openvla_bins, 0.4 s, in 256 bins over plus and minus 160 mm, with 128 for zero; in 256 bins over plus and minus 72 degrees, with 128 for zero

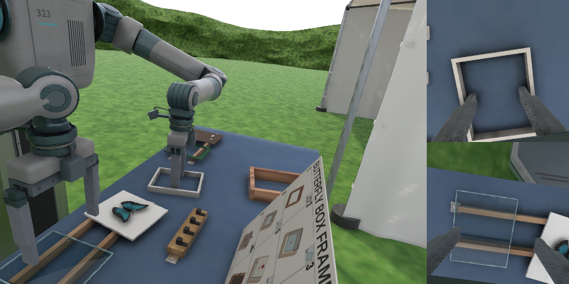R -275 164 490, -10 92 37, 32 -32 89, 128. L -110 115 812, -10 92 37, 8 -36 93, 73. Base. Camera 434, 10 -92 -37

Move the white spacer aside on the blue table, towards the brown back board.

129 125 128 128 130 129 255 128 122 125 128 128 128 181 128 128 128
